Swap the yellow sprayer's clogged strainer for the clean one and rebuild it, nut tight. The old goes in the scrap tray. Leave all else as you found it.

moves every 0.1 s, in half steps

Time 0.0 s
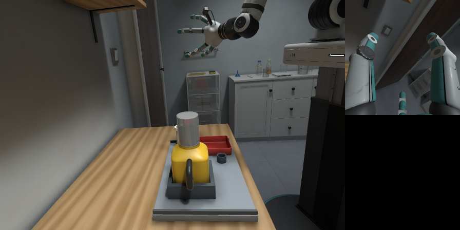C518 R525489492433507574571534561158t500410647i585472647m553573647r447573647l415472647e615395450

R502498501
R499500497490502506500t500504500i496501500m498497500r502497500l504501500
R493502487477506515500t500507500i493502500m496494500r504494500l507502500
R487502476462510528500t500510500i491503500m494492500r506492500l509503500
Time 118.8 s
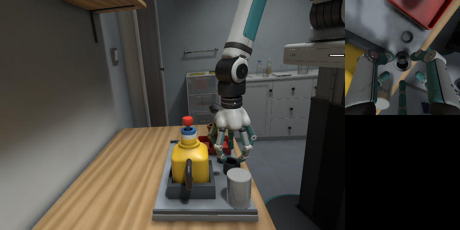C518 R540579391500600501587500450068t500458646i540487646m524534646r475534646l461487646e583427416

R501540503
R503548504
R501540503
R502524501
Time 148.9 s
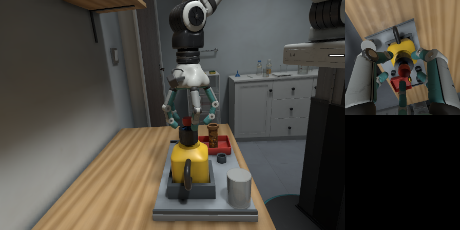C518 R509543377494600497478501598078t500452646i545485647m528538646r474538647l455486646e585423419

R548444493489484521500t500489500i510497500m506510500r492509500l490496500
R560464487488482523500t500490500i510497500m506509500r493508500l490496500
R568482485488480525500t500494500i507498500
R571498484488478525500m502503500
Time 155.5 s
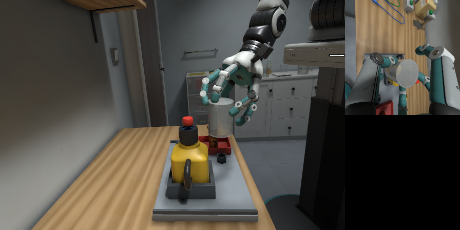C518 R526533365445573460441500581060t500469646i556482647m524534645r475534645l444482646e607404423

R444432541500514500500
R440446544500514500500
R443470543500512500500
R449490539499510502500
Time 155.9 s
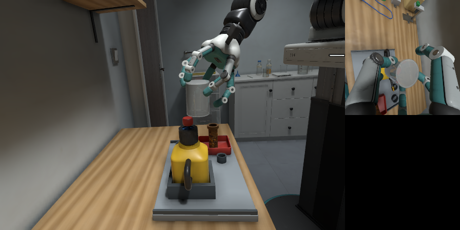C518 R514524373441573465449500586060t500469646i556482647m524534645r475534645l444482646e609400429

R462514532499508502500
R472530524500506500500
R484536514500504500500
R496536507
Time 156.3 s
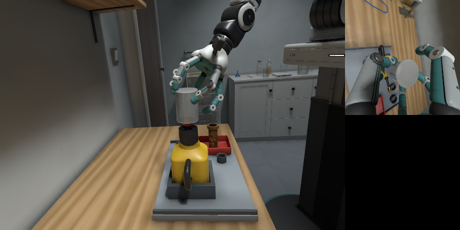C518 R508530377440573467452500588060t500469646i556482647m524534645r475534645l444482646e603404428

R502524505
hold
R501500503
hold
hold
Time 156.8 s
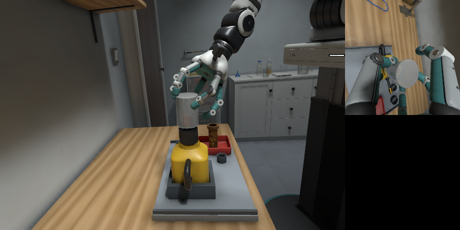C518 R508533377440573467452500588060t500469646i556482647m524534645r475534645l444482646e601406427

hold
R503500504
R505502503
R505504503
R504508502
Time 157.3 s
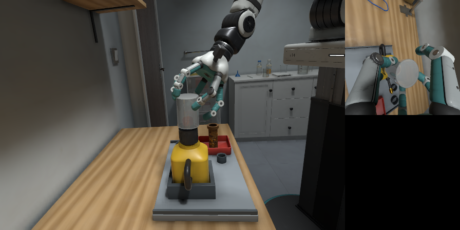C518 R509533377440573467452500588060t500469646i556482647m524534645r475534645l444482646e600406427

R504510502
R501510503
R501508503
R501508503
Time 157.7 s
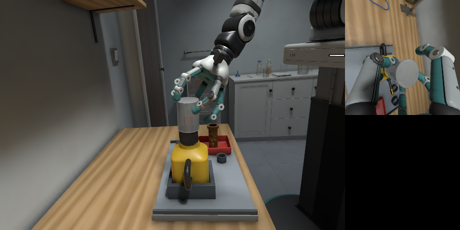C518 R509536377440573467452500588060t500469646i556482647m524534645r476534645l444482646e599407426

R504508502
R504510502
R501510503
R501508503
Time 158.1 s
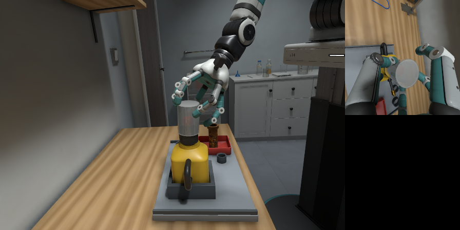C518 R509538377440573467452500588060t500469646i556482647m524534645r476534645l444482646e597409426

R501508503
R503510504
R503510504
R502510501
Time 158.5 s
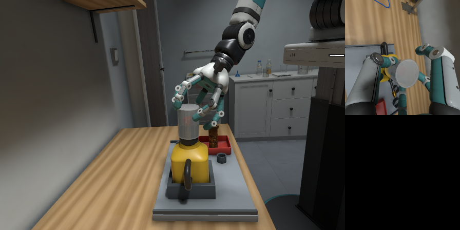C518 R509541378440573467452500588060t500469646i556482647m524534645r476534645l444482646e596410425

R502508501
R502508501
R503508504
R503510504
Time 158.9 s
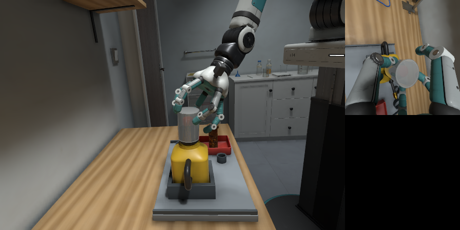C518 R509543377440573467452500588060t500469646i556482647m524534645r476534645l444482646e595411424

R504510502
R502510501
R502510501
R504510502
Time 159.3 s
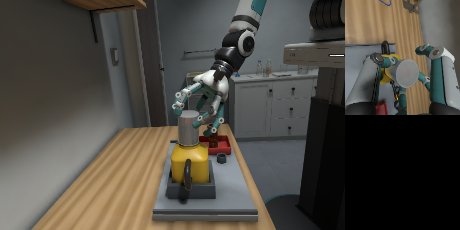C518 R509545377440573467452500588060t500469646i556482647m524534645r476534645l444482646e593413423

R504508502
hold
R501498503
R503498504
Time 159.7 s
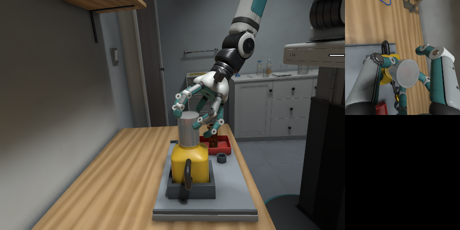C518 R509546377440573467453500588060t500469646i556482647m525534645r476534645l444482646e593413423

hold
hold
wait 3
R504498502502498501500t500503499m498497499r501497499
R504498502504498502500t500499500m500500501r500500501
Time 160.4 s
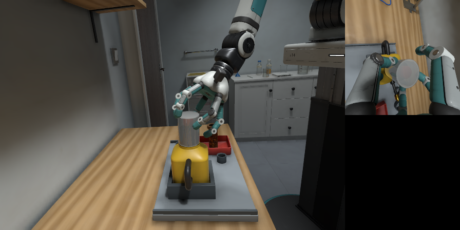C518 R509546377440573467452500588060t500469646i556482647m525534645r476534645l444482646e593413423

Rm500501500r500501500l499500500
Ri501500500m501500500r500501500
Rt500499500i502499500m500500499r499501500l498499500
Rt500498500i503499500m501501500l497499500
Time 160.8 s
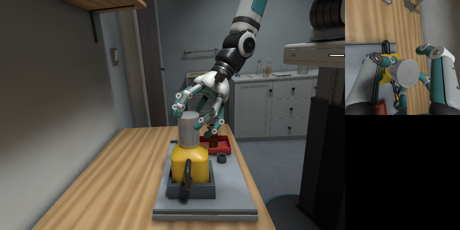C518 R509546377440573468452498588065t500467646i557481647m526536645r476536646l443481646e593413423

Rt500494500i506498500m503504500r496504500l495498500
Rt500487500i508497500m506508500r494507500l492497500
Rt500482500i510497500m508510501r492510501l490497500
R503494504t500480500i511497500m508510501r492510501l489497500
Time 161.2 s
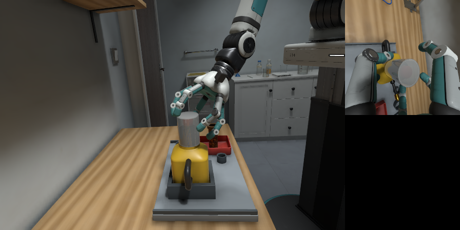C518 R509546377440573468452498588089t500451646i566478647m533545646r469544646l433478647e593413423

R515480510t500486500m505507501
R531462518t500492500i503499500m502503500l497499500
R542444523r499501500
R542432523498500499500i498500500m499499500l502500500
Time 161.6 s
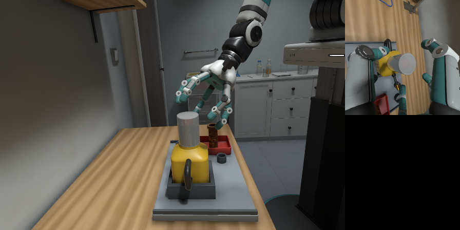C518 R516538381440573468452499588104t500440646i571477647m536549646r465549647l428477647e599407426

R528416516i498501500l502501500
R513404511i497501500l503501500
R504396504498502499500i497501500l503501500
R501398503i497501500l503501500
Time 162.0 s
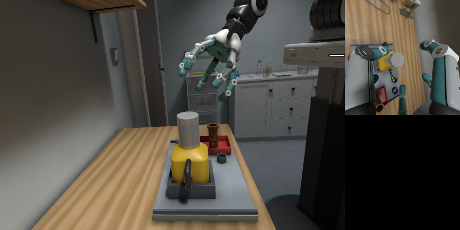C518 R518520382440573467452500588104t500440646i569478647m535549647r465549647l431478646e614397434

R501416503i497501500l503501500
R501438503i497501500l503501500
R499464502i497501500l503501500
R499484502i497501500l503501500
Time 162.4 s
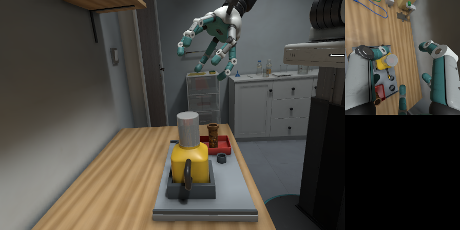C518 R518506382440573467452500588104t500440646i565479647m535549647r465549647l435479646e623393439

R501496503i497501500l503501500
Ri497501500l503501500
Ri497501500l503501500
Ri497501500l503501500
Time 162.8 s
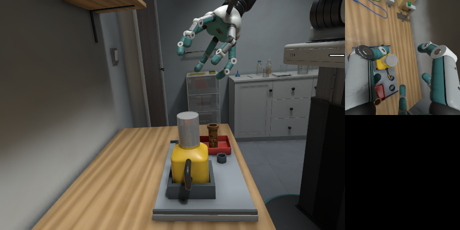C518 R518506382440573467452500588104t500440646i562480647m535549647r465549647l438480646e623393439

Ri497501500l503501500
Ri497501500l503501500
Ri497501500l503501500
